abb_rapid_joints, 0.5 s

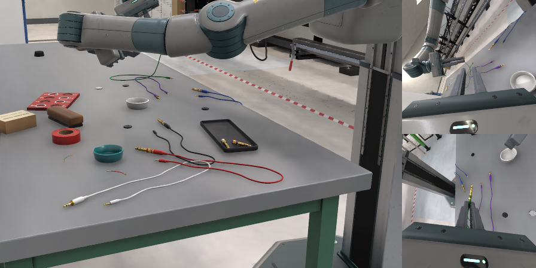R joints 82 54 -84 93 -59 92 -44, 530 -273 118, -40 44 -80, 89 -1 -45, 7. L joints 69 2 -58 39 -54 98 -146, 634 -112 145, -59 -75 -30, -30 55 -78, 20. Torso joints 707. Base. Camera 822 1342 387, -24 -92 -32, -97 25 1
T_ROB_R: MoveAbsJ [82.0,54.3,-84.4,93.0,-58.6,91.7,-44.5], vmax, fine, tool0;
T_ROB_R: g_MoveTo 7.4;
T_ROB_L: MoveAbsJ [69.4,2.3,-58.4,38.7,-53.8,98.4,-146.4], vmax, fine, tool0;
T_ROB_L: g_MoveTo 19.9;
Set_torso [706.7];
Set_base [0.0,0.0,0.0];

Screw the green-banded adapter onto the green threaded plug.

T_ROB_R: MoveAbsJ [81.9,59.3,-85.8,114.4,-83.7,87.0,-77.0], vmax, fine, tool0;
T_ROB_R: g_MoveTo 0.3;
T_ROB_L: MoveAbsJ [77.4,10.1,-70.4,42.3,-58.5,98.2,-96.3], vmax, fine, tool0;
Set_torso [705.0];
Set_base [0.0,-0.1,0.0];
